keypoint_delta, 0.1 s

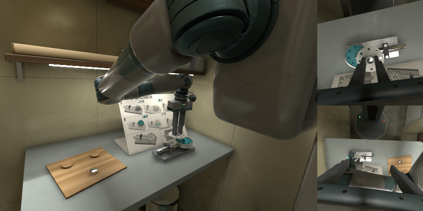R 79 -27 606, 1 100 -1, -85 1 -53, 128. L 119 298 729, 0 100 -1, -81 0 -58, 26. Base. Camera 406, 2 22 97, 100 -8 0

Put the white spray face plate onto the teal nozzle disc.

R500500500 L537506521522500514478500485
